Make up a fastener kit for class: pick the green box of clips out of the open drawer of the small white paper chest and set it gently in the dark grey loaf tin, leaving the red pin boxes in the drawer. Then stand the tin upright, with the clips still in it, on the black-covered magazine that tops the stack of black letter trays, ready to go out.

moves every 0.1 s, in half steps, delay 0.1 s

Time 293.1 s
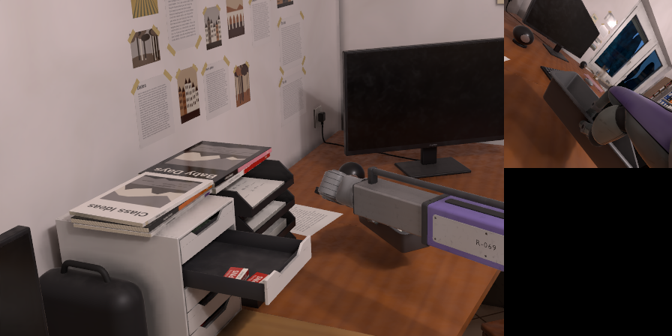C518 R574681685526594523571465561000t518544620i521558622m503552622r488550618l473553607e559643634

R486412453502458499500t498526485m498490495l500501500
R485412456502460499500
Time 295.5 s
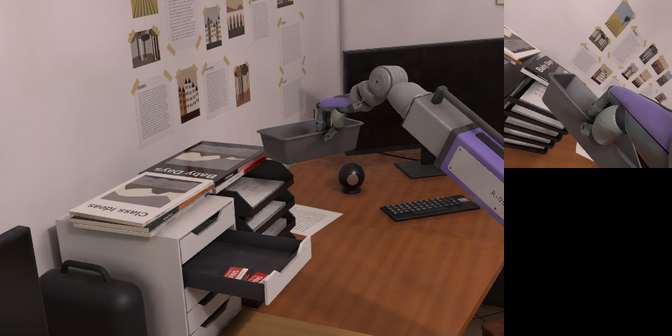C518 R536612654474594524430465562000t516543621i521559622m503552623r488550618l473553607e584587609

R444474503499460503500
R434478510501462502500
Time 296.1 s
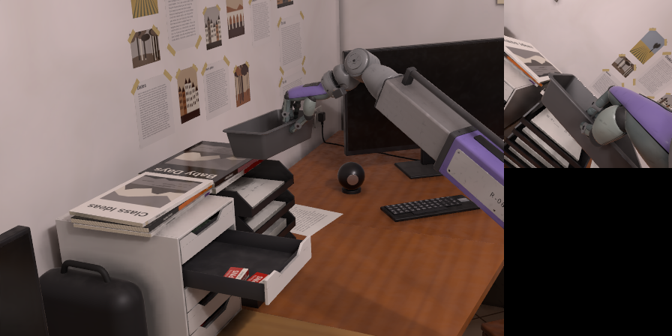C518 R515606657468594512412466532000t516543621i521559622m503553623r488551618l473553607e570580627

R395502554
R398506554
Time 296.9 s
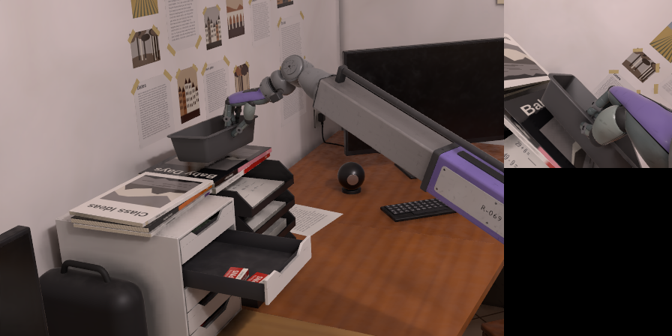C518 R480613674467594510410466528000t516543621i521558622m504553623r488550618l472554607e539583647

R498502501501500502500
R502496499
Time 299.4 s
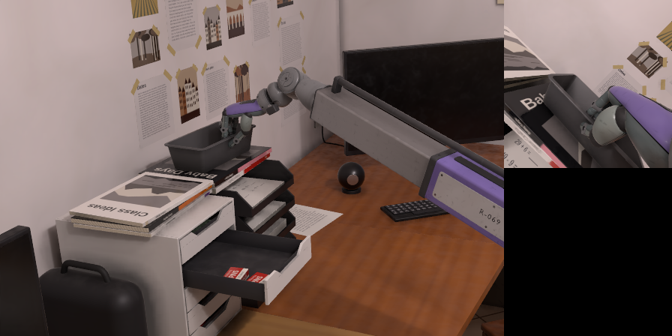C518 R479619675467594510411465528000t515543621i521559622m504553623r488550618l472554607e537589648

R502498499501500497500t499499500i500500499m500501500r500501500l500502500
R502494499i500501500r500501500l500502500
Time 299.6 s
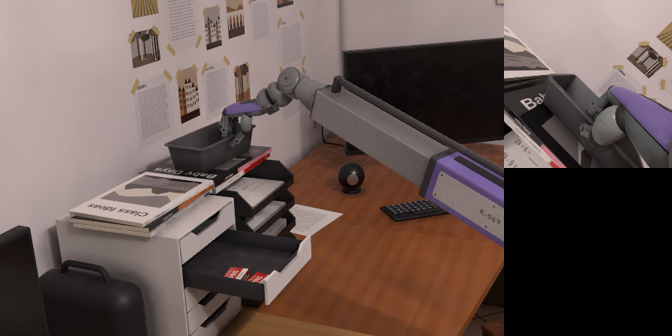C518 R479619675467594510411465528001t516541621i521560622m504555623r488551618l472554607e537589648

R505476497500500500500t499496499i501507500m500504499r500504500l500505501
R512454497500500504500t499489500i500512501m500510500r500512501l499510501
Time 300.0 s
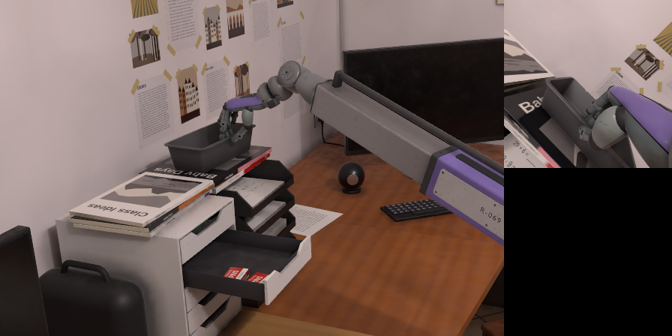C518 R480614675467594510411465528016t515534621i522569624m504561623r488559619l472562608e538586648

R544434485t501490501r500509500l501508500
R562448481t500496501i500503500r500509500l500505500
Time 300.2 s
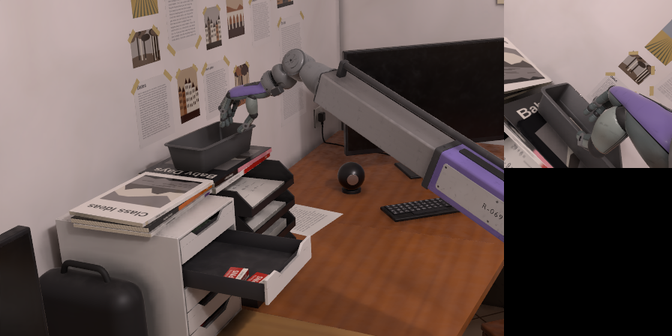C518 R484605674466594510411465528036t515523621i521577623m504570623r488567619l472571608e542577646

R579466475t500500501m500502500
R591474471i500498500
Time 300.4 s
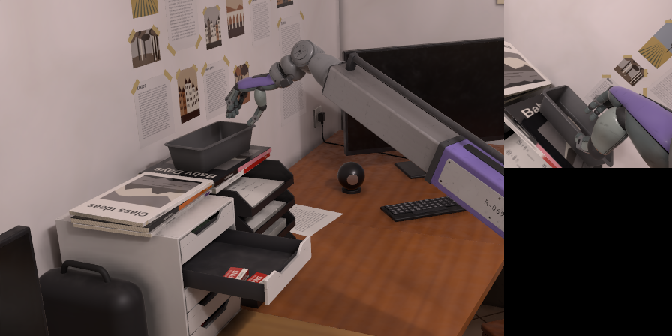C518 R489602672466594511411465528038t515522622i521577623m504571623r488571619l472573608e545575645

R587482473t500501500i500497500l500501500
R575484477i500497500
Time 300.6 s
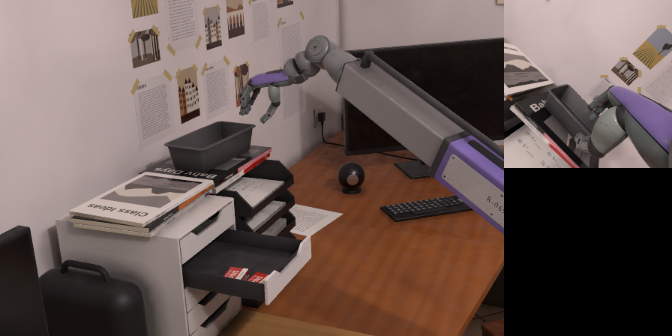C518 R498600669466593511411464528036t515522622i521576623m504572623r488573619l472574608e553573642

R555490484i500497500
R539492488
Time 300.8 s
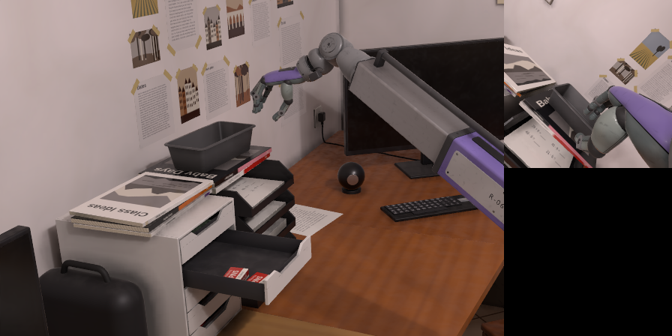C518 R505598667466593511411464528035t515523622i521574623m504572623r488573619l472574608e560573640

R522494494i500498500
Ri500499500
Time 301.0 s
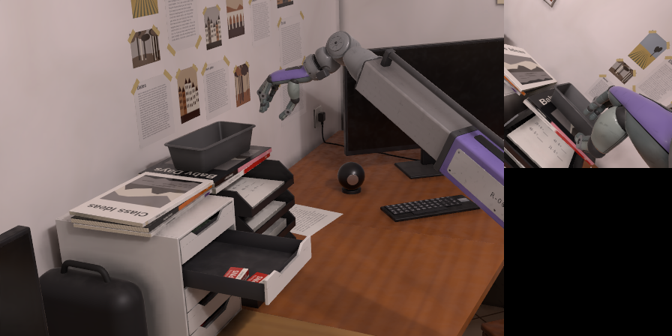C518 R508598666466594511411465528035t515523622i521573623m504572623r488573619l472574608e564572638

hold
hold
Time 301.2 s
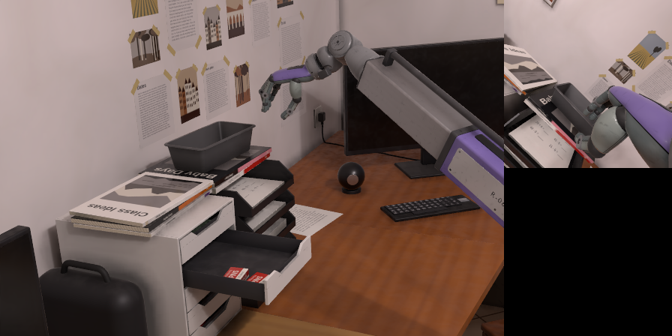C518 R509598666466594510411465528034t515523622i521572623m504572623r488573619l472574608e565572638

hold
hold
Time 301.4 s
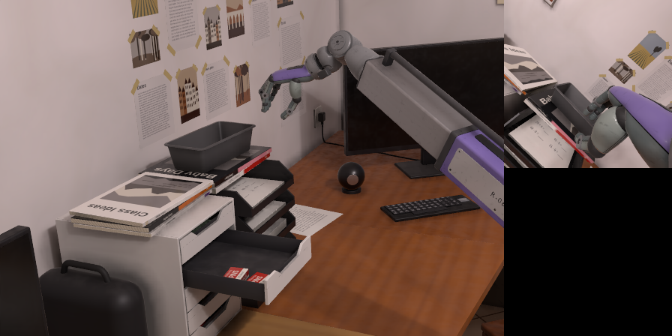C518 R509598666466594510411465528034t515523622i521572623m504572623r488573619l472574608e565572638

hold
hold
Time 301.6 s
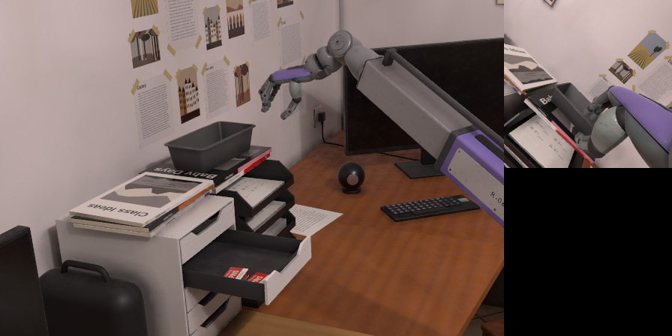C518 R509598666466594510411465528034t515523622i521572623m504572623r488573619l472574608e564572638

hold
hold
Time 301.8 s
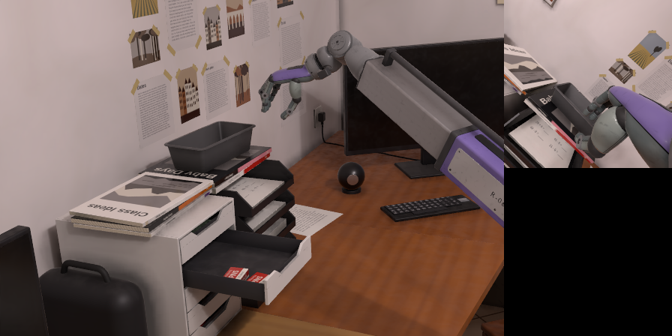C518 R509598666466594510411465528034t515523622i521572623m504572623r488573619l472574608e564572638

done
